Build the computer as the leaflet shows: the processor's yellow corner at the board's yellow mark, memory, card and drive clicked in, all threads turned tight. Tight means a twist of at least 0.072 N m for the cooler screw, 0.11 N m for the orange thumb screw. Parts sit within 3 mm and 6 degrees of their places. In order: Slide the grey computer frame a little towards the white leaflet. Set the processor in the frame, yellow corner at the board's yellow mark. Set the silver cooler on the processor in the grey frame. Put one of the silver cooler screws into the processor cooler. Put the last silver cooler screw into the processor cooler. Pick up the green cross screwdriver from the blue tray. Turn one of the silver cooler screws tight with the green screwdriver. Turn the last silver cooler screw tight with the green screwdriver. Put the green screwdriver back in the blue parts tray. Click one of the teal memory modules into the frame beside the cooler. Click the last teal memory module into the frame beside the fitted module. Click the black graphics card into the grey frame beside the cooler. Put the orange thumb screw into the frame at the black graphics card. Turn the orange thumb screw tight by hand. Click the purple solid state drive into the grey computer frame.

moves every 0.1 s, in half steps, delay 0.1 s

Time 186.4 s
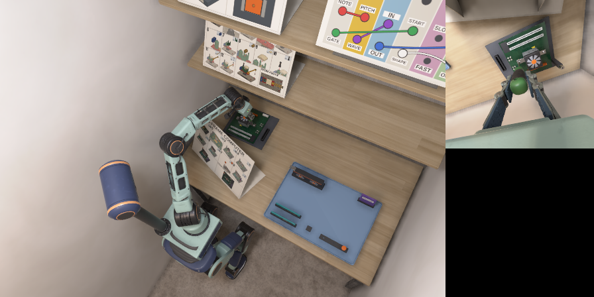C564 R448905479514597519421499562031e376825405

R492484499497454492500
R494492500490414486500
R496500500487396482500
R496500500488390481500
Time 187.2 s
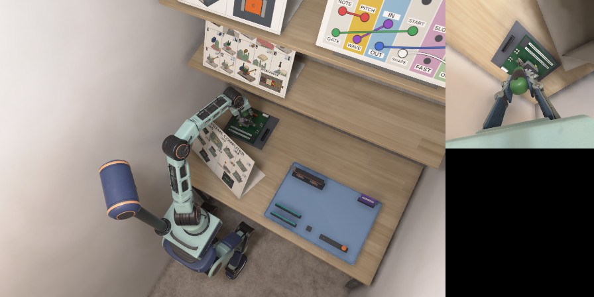C564 R446904479511597520415519451031e382820399

R496500494488392481500
R498502495486392480500e511498493
R500500494486392480500
R500500494488390481500
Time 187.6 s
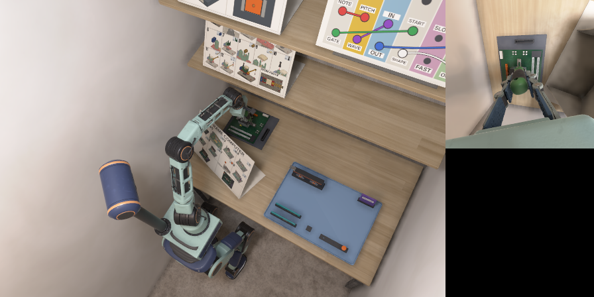C564 R445904478509598518483520403031e386819396

R502500494489390479500
R502502494489390479500
R502500494486390480500
R506498496486392480500
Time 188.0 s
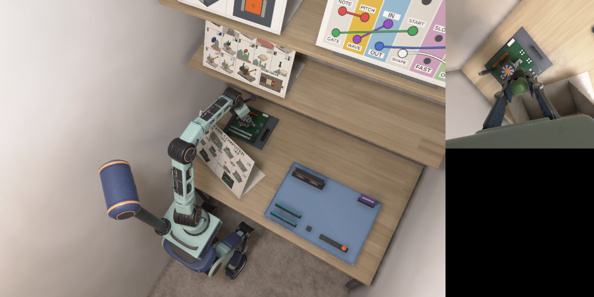C564 R445904477510598517563507423031e389818393

R505500498488392481500
R507500498488390481500
R507498498489392479500
R506498500487390478500
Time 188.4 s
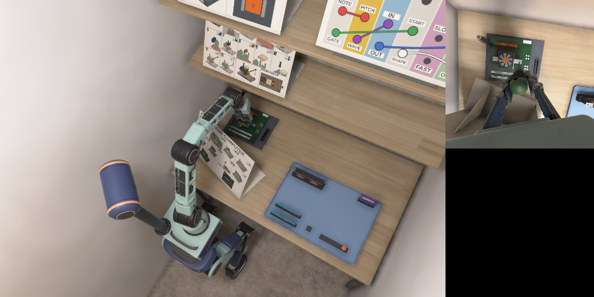C564 R446904476511598516599490494031e393817391

R506498502486392480500
R505500504486390480500
R505500504488390481500
R503498503488392481500
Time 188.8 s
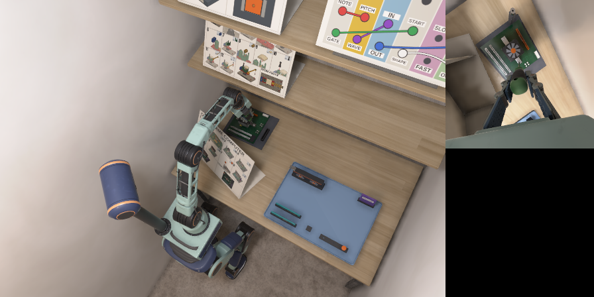C564 R448904477513598516568480571031e397817389

R502498505489392479500
R500498506489390479500
R500498506486390480500
R500498506486390480500e512502496
